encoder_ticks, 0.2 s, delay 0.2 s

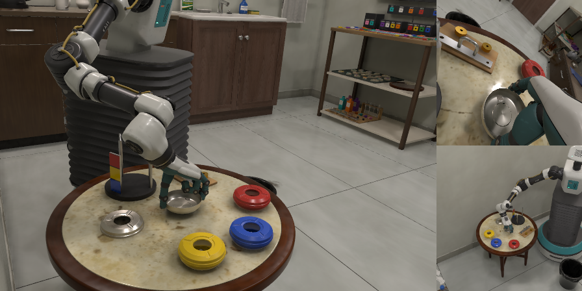R joints 13 57 80 94 -66 -71, 435 -485 538, 1 1 -100, 61 79 1, 91, tips 15 -4 124, 24 102 125, 6 101 125, -10 40 61, -21 40 55. Torso joints 138. Base. Camera 775 -1247 1030, -29 88 -38, 94 34 6
2192,2701,2963,3115,1300,1239,91,15,-4,124,24,102,125,6,101,125,-10,40,61,-21,40,55,138,0,0,2048

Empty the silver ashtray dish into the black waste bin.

2176,2640,3158,2977,1302,1431,76,16,19,126,23,88,128,6,91,126,-10,40,58,-21,41,52,138,0,0,2048
